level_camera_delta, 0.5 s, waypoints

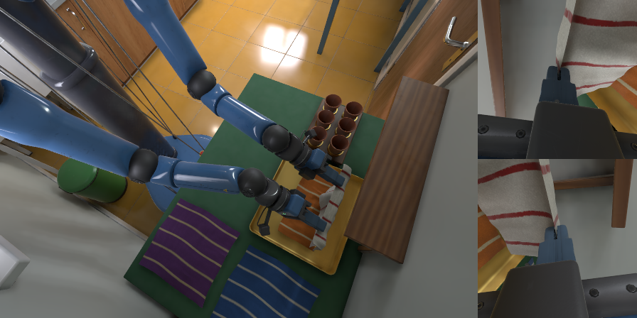R 170 643 63, 81 40 -44, 35 -92 -19, 2. L 238 643 186, 81 40 -44, -35 92 19, 2. Base. Camera 796, -7 92 38, 100 8 0

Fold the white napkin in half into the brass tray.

R533512482499501497501 L535514484499500498501 B500500500
